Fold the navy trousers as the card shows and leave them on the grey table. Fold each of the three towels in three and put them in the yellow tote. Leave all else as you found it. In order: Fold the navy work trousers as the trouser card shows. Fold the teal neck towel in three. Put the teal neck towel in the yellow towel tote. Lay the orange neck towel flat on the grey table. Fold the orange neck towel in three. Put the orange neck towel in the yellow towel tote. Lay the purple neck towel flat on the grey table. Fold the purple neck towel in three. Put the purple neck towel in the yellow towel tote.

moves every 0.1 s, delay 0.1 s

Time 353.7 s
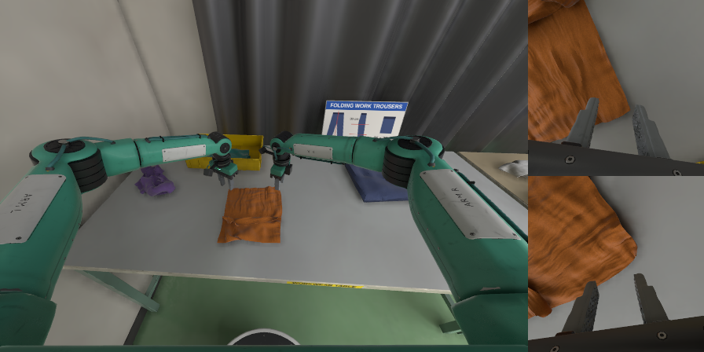C542 R521642392500600500552500585041e587562330 L463642390500600499419501559039e402561324 E500542

R496504507501519499500 L503505507501513500500
R496504506500516500500e486503502 L502504505501512500500e510503504
R497504504500513500500 L502503504500509500500
R497502503501509500500 L501501503500506500500
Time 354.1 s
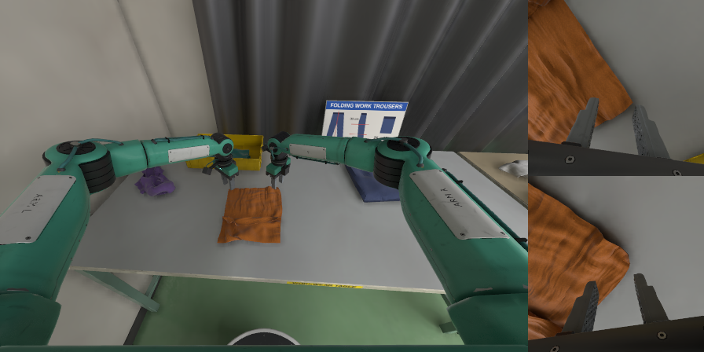C542 R520644395501600500569500572041e582563331 L464644392500600499429501570039e405562325 E500542

R499501501500505500500 L501501501500504500500
R500499500500503500500
R500499499
hold
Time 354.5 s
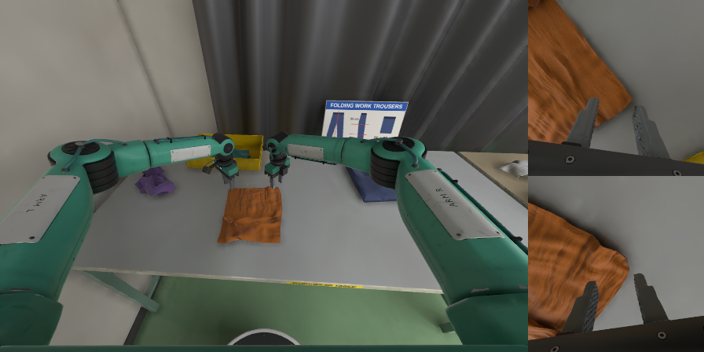C542 R519644395501600500573500568041e581564331 L464645393500600499431501573039e405563325 E500542

hold
hold
R501499495500497500500 L500499495500502500500
R501498490500494500497 L501498490500505500500
R502497482500491501500 L501497483501509500500
